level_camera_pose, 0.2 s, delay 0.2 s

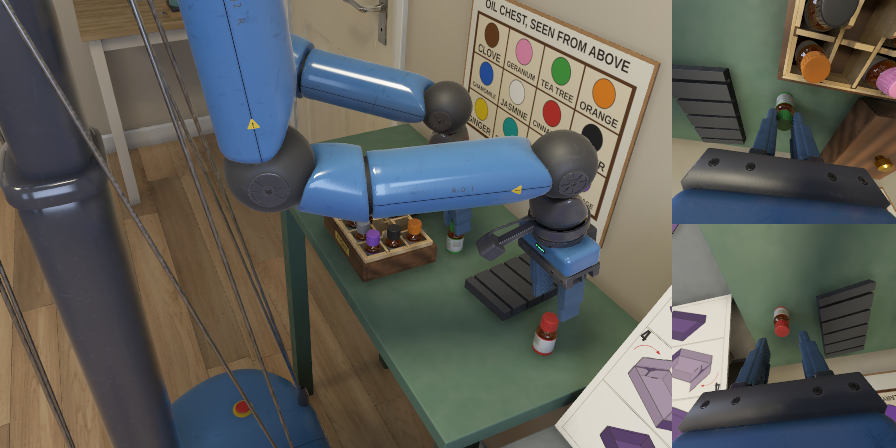R 287 557 589, 19 98 8, -38 0 93, 42. L 197 595 817, 19 98 8, -38 0 93, 22. Base. Camera 657, -1 59 81, 100 1 0
R572639397519598508462500593042 L549649454519598508462500593022 B500500500

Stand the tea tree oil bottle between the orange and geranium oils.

L549647454519598508462500593000
